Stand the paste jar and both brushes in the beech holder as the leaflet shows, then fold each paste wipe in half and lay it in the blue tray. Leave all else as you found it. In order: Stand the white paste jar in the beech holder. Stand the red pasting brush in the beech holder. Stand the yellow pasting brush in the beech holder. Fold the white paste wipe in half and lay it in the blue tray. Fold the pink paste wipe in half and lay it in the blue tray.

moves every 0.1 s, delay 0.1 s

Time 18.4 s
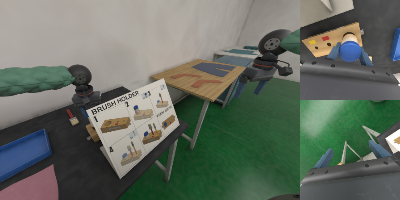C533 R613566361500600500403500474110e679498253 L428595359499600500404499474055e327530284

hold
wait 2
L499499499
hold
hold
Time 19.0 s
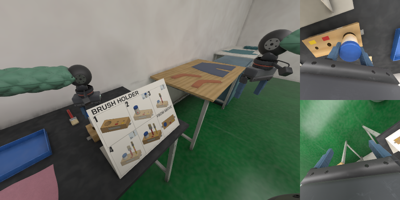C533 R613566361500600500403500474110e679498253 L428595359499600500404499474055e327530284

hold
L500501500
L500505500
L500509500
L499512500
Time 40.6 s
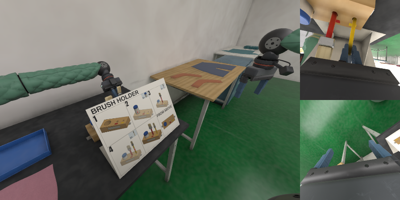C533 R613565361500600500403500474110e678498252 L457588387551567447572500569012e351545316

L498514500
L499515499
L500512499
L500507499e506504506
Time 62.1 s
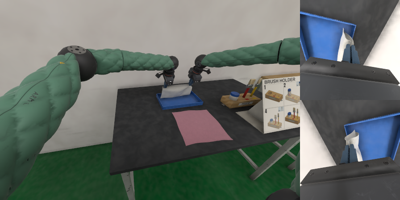C533 R581599454493593537518538409002e649510330 L530599444493593537482462591003e437525344

R505518474 L504518475
R504519475 L504519475
R504519476e509514496 L503520475
R504519478e508514497 L503519477
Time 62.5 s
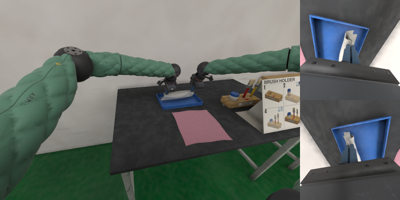C533 R583607444493593537518538409002e656513325 L532607434493593537482462591003e433525344

R504519480e507514498 L503518480
R503517482 L503518482
R503518483 L502518483e506512503
R502517484 L501517485e507511503
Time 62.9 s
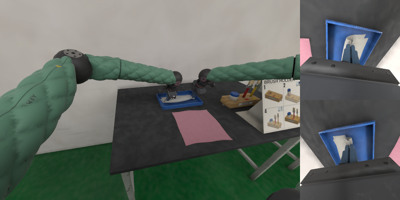C533 R585616436493593537518538409002e661519321 L534616426493593537482462591003e432527345

R502513487 L501513488
R502508491 L501509491
R501503495
L499500497
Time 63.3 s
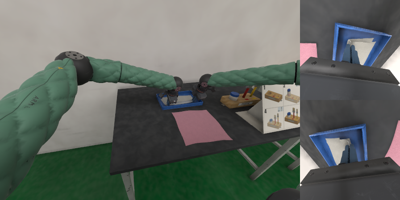C533 R586622432493593537518538409002e663522320 L535622422493593537482463591003e432529345

hold
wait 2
R500498499500500500530 L499498499500500500530
hold
hold
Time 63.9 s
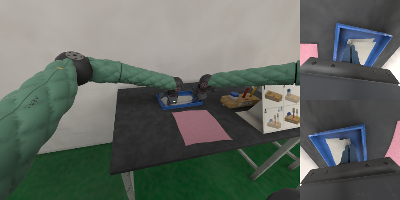C533 R586622432493593537518538409002e663522319 L535622422493593537482463591004e432529345

R499498498
R499496497500500500515 L500496498500500500516
R500486495 L500487495
R501475491 L501477491
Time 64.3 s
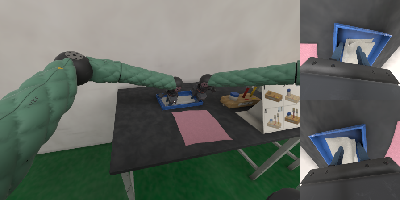C533 R586621432493593537518538409048e663522319 L534621422493593537482463591049e431529345

R502461486 L502462487e501484496
R504455479499501499497 L503456481499500500497e501480495
R508463464495501499500 L507463468496501499500e500485496
R512475450491502498500 L512474455492502498500e499493498
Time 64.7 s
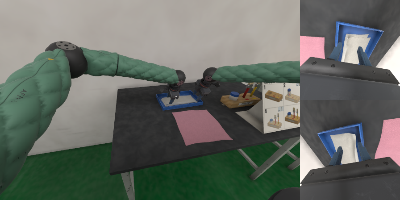C533 R587607426493593537517537409048e668522311 L535608417493593536482463591049e429520343

R516491440487503498497 L516489445488503498497e500504501
R518500436485503498500 L517499439485503498500e502512504
R518505434485503498497 L517505437484503498497e503516505
R517506436485503497500 L517506439485503498500e505517505
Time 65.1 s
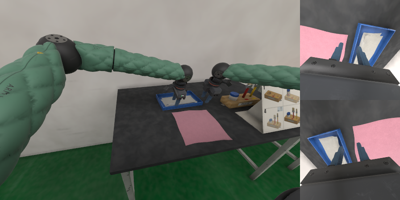C533 R593602403496598522515522404042e679537297 L542602395497598522485478596042e427517343

R515513442486503497500 L515513446487503498497e507520506
R513522449488502498500 L512523455489502498500e509527508
R508531467492501499500 L507532473492501499500e509529508
R503536485496501499500 L502535489
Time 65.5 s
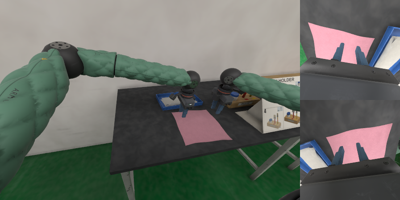C533 R599607379499600504511504401039e684568286 L548608373500600503489497599036e427523344

R500531495498501499497e500497500 L499530497
R500522498e500493502 L499521498
R500510498e500493502 L500509498
hold
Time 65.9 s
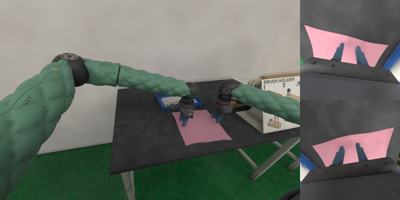C533 R600620376500600500511500401036e684573283 L548621370500600500489500599036e429531346

hold
hold
hold
hold
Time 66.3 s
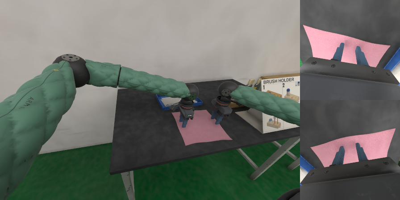C533 R600622376500600500510500401036e684574283 L548622370500600500489500599036e429531346

hold
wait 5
R499499498 L499500498
R500502497 L499503497
R500505497500499500500 L500505497
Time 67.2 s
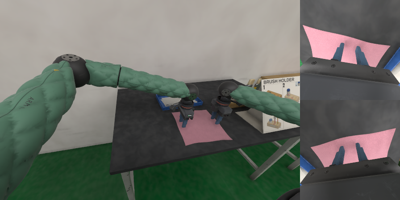C533 R600622376500600500510500401036e684573282 L548622370500600500489500599036e429531346

R500506497 L500506498
R499504498 L499505499
R499502499 L499503499
R499501499 L499501499
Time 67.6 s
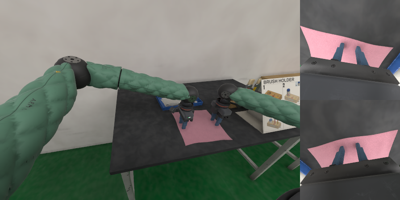C533 R600625375500600500511500401036e684575282 L548625370500600500489500599036e429533347

R500501498 L499502499
R500501498
hold
R500502498500500500497 L499501499500500500497
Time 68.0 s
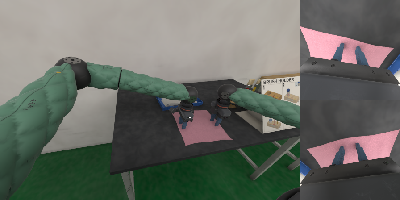C533 R600625376500600500511500401036e684575282 L549625370500600500489500599036e429534347

hold
R500501498 L500501499500500500497
R500501499500500500497
L500501499500500500497
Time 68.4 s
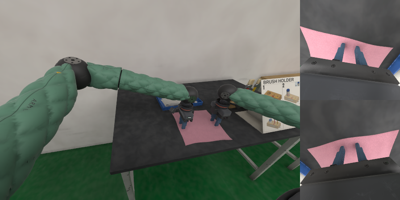C533 R600625376500600500511500401033e685575282 L549625370500600500489500599031e429534347

R500501499500500500497
L499501499500500500497
R499501499500500500497
L499501499500500499497
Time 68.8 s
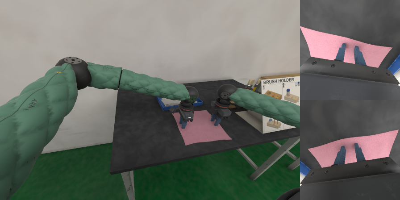C533 R600625376500600500511500401028e685575282 L549625370500600500489500599027e430534347

R500501498500500500497
R500500498 L499501498500500500497
R500500498500500500497
L500500498500500500497
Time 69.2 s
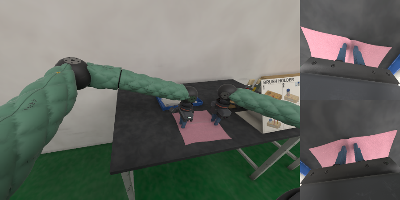C533 R600625376500600500511500401023e685575282 L549625370500600500489500599022e429534347

R500501498500500500497
L499501499500500500497
R499501498500500500497
L499501499500500500497
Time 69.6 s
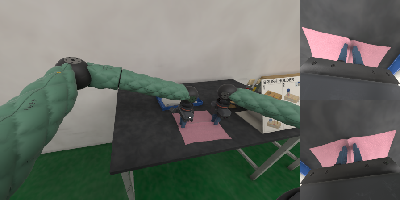C533 R600625376500600500511500401018e685575282 L549625370500600500489500599017e429534347

R500501499500500500497
L499501499500500500497
R500500499500500500497
L499501499500500500497
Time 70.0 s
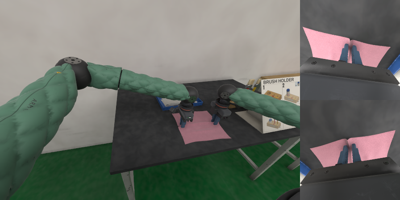C533 R600625376500600500511500401014e684575282 L549625370500600500489500599012e430534347

R500501498500500500497
L499501499500500499497
R500501498500500500497
L499501498500500500497
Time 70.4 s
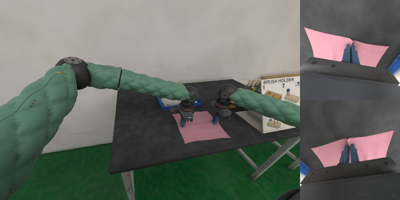C533 R600625376500600500511500401007e684575282 L549625370500600500489500599003e429534347

hold
hold
L499501499500500500507
hold
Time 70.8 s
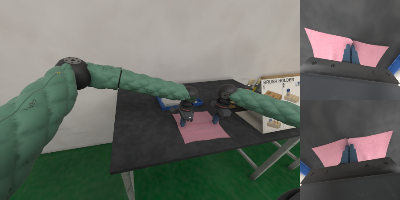C533 R600625376500600500511500401002e684575282 L549625370500600500489500599002e429534347

hold
hold
hold
R500488498 L499488499
R500473498 L499474499
